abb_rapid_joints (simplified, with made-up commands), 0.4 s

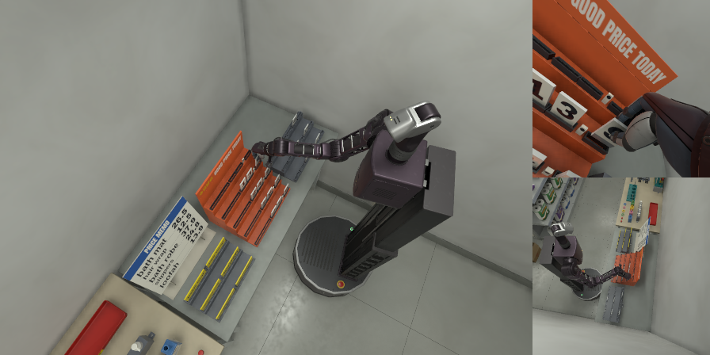R joints 19 9 -22 95 -10 -75 37, 547 -118 240, 10 -2 -99, 96 -24 10, 1, tips 13 30 104, 21 43 106, 5 45 105, -9 36 47, -18 35 43. Torso joints 874. Base. Camera 278 558 1483, 14 -42 -90, -95 -30 -1
MoveAbsJ [19.3,8.5,-22.0,95.3,-10.3,-75.2,37.1], v10, fine, tool0;
g_MoveTo 1.0;
Set_thumb [12.7,30.2,103.9];
Set_index [20.7,42.8,105.6];
Set_middle [4.8,44.9,105.1];
Set_ring [-8.7,35.6,47.2];
Set_little [-18.2,35.0,42.8];
Set_torso [874.3];
Set_base [0.0,0.0,0.0];

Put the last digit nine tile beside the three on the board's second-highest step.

MoveAbsJ [20.1,7.0,-21.4,92.4,-11.6,-75.9,39.0], v30, fine, tool0;
g_MoveTo 0.0;
Set_thumb [14.6,39.0,101.0];
Set_index [19.0,37.5,103.6];
Set_middle [5.2,41.3,102.9];
Set_ring [-8.8,35.8,47.0];
Set_little [-17.8,35.0,42.8];
